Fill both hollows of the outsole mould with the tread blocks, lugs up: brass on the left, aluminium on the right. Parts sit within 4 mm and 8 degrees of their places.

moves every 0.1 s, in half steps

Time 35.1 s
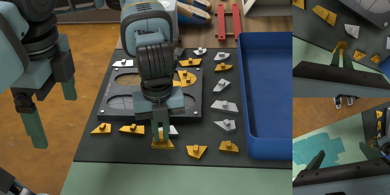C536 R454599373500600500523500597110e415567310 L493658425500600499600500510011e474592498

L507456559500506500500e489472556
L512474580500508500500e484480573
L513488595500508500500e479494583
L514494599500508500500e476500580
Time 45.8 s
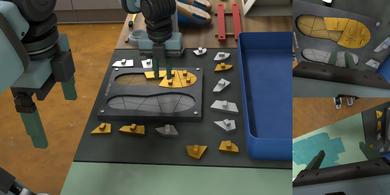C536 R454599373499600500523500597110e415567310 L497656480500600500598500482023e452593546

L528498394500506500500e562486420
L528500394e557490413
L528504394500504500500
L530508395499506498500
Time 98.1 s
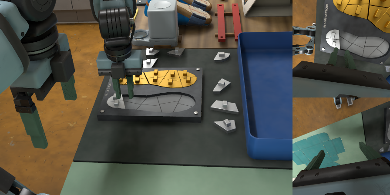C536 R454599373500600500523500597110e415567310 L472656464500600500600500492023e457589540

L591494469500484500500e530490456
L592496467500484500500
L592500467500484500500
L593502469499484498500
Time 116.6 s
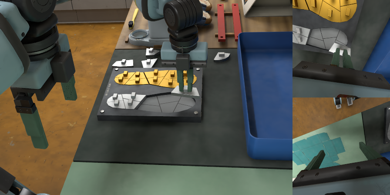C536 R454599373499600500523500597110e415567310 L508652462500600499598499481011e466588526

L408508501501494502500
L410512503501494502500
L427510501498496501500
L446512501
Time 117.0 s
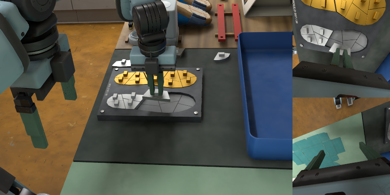C536 R454599373500600500523500597110e415567310 L490654462500600499599499485011e461588534

L471524501501498502500
L491534499
L499524498
L500508500
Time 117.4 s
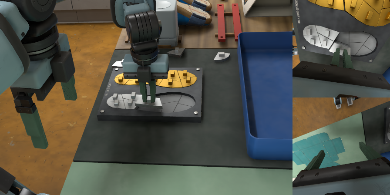C536 R454599373499600500523500597110e415567310 L486659462499600500599501486011e461591535

hold
hold
hold
L500504500
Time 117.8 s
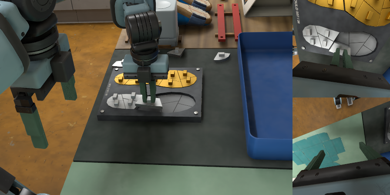C536 R454599373500600500523500597110e415567310 L486660463500600500599500486011e461591535

L500508500
L500510500e501498497
L500510500e500494500
L498510501
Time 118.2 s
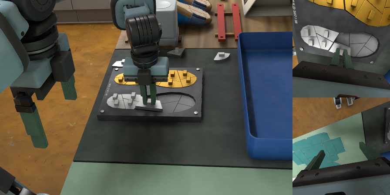C536 R454599373500600500523500597110e415566310 L486662463500600500599500486011e461591534

L496510499
L495508497
L497506499
L498506501
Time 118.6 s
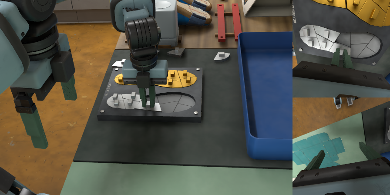C536 R454599373499600500523500597110e415567310 L485663462500600500599500486011e462592534

hold
L500500500
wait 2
L500500500500500500512
hold
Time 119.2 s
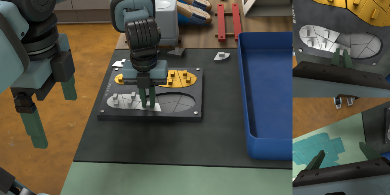C536 R454599373500600500523500597110e415567310 L485664462500600500599500486017e462592534

hold
hold
L500486500
L500462500
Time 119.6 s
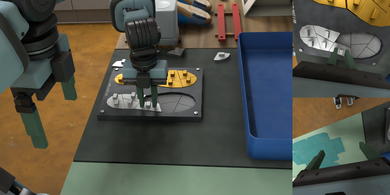C536 R454599373499600500523500597110e415567310 L485663462500600500599500486023e461591534

L499458511498488501500
L501474529497468499500
L503490552497442499500
L503492573496420499500
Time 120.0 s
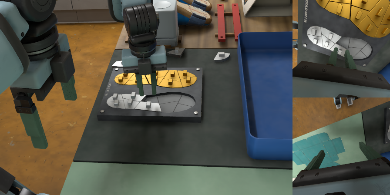C536 R454599373500600500523500597110e415567310 L485657468500600498600500510023e457590541

L503492583493408498500e441504568
L504494587495406497500e436506568
L504496587497406497500e437510559
L504500587497404497500e437514553
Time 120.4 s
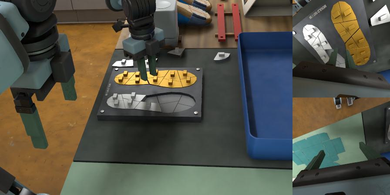C536 R454599373499600500523500597110e415567310 L486655487504600496570500572023e443592555

L504502587496404495500e437512546
L505504589498404494500
L504506587500406494500
L503510590501406496500
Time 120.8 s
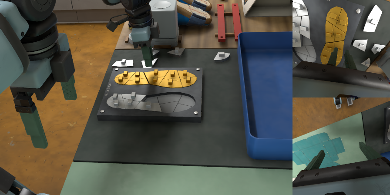C536 R454599373500600500523500597110e415567310 L487656506511599499505500600023e430595564

L503510590501404496500
L503512590503404495500
L503514590504404494500
L501516590504406494500
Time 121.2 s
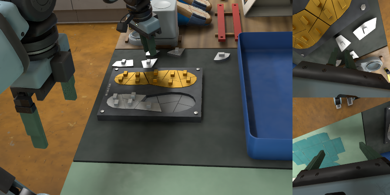C536 R454599373500600500523500597110e415567310 L488659526511599509437500578023e421598568

L500516580505416496500
L500514563504432499500
L499510540504454499500
L499504517
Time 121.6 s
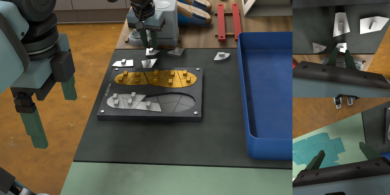C536 R454599373500600500523500597110e415567310 L488662540506598516407500537023e418598569

hold
L500500500500500500500
hold
L500506500
L501518497500502500500
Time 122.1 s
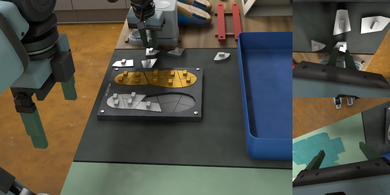C536 R454599373500600500523500597110e415567310 L488662540506598516406500535023e418598569

L501524497
L500520500
L500512500
hold
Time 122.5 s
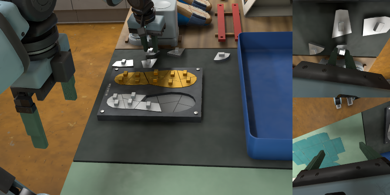C536 R454599373500600500523500597110e415567310 L488666540506598516406500535023e419599569

hold
hold
L500500500500500500477
hold
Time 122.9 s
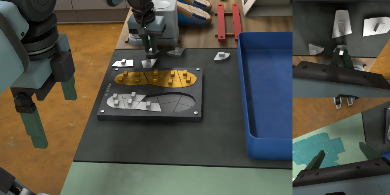C536 R454599373500600500523500597110e415567310 L488666540506598517406500535011e419599569

hold
hold
L500484500
L500456500
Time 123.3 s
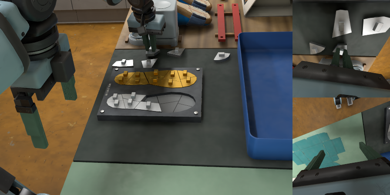C536 R454599373499600500523500597110e415567310 L488664540506598516407500535011e419599569

L501440491500512500500
L501444472500532500500
L503458453500556500500
L504476435500580500500
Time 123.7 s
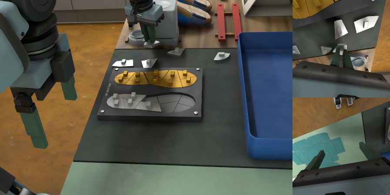C536 R454599373499600500523500597110e415567310 L489653533512598514422500563011e418598569

L504490425501592502500
L503496421500594500500
L503496421498594501500
L503496421498594501500
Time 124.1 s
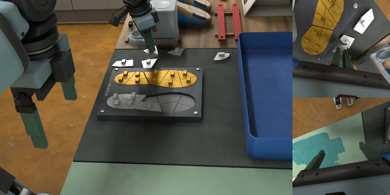C536 R454599373499600500523500597110e415567310 L489652516518598503482500598011e422597567

L502498419500596500500e533492487
L500500420500596500500e539490485
L501500422500596500500e540490480
L499502422500596500500
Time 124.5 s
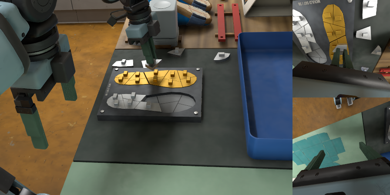C536 R454599373499600500523500597110e415567310 L489652498515598491552500585011e430596563

L499502420500596500500
L497506421500594500500
L497508423498594501500
L499508422498596501500e556492458
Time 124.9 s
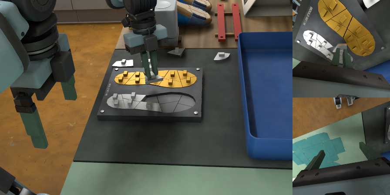C536 R454599373500600500523500597110e415567310 L489653481505598482595501530011e441595556

L498508431499586498500
L499506446499568498500
L497514467500544500500
L497528486500520500500
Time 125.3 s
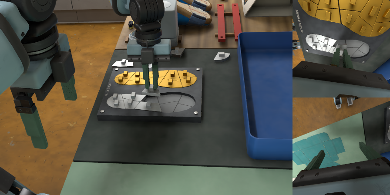C536 R454599373500600500523500597110e415567310 L488656471498598482599500486011e451595548

L499528498
hold
L501502502
L500500500
hold
L500502500
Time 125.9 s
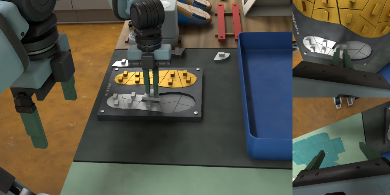C536 R454599373500600500523500597110e415567310 L488659471498598482599500486011e451596548

L500506500
L500508500
L500510500
L498512501
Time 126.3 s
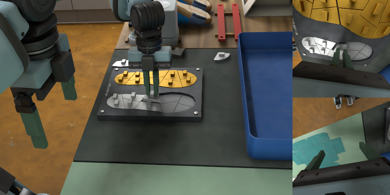C536 R454599373500600500523500597110e415567310 L488661471498598482599500486011e451597548

L496510501
L492506501
L494506500
L498506501
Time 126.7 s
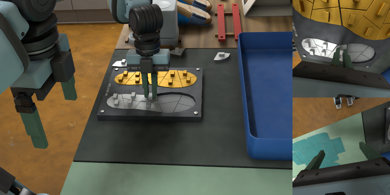C536 R454599373500600500523500597110e415567310 L487663471498598481599500486011e451598548

L500506500
hold
hold
L500500500500500500512
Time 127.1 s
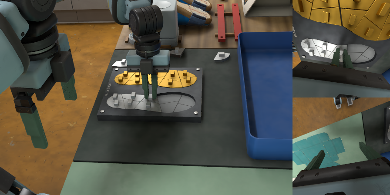C536 R454599373500600500523500597110e415567310 L487663471498598481599500486011e451598548

hold
hold
hold
L500494500
